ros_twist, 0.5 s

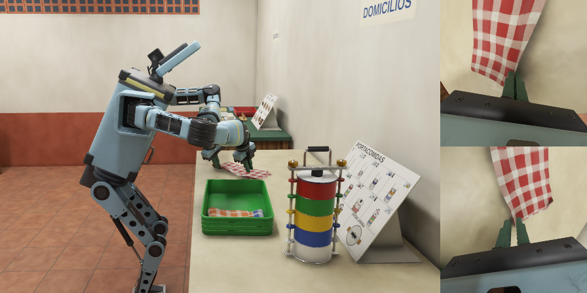R 543 -161 62, 30 28 -91, 69 60 41, 12. L 406 15 27, 31 28 -91, -66 -62 -42, 2. Base. Camera 269 -1713 580, 8 96 -25, 100 -9 0

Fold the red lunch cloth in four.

right_twist: {linear: {x: 0.063, y: 0.064, z: -0.003}, angular: {x: -0.10, y: 0.29, z: -0.53}}
right_gripper: {position: 0.012}
left_twist: {linear: {x: 0.000, y: 0.000, z: 0.000}, angular: {x: 0.00, y: 0.00, z: 0.00}}
left_gripper: {position: 0.002}
cmd_vel: {linear: {x: 0.000, y: 0.000}, angular: {z: 0.000}}
